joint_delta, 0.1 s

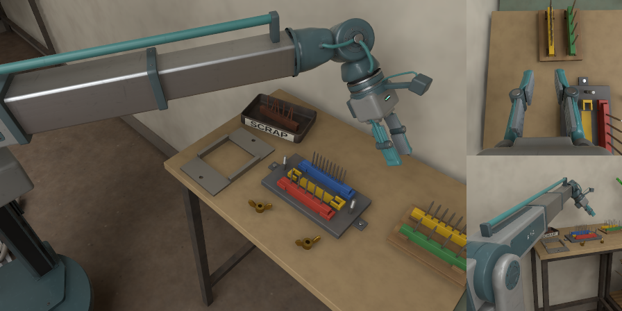R joints -56 95 218 208 -33 -72 -123, 694 734 126, 65 2 -76, 4 -100 0, 30. Torso joints 530. Base. Camera 830 180 609, -52 48 -71, 70 71 -2

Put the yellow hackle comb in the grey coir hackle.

R536493516516507529475499
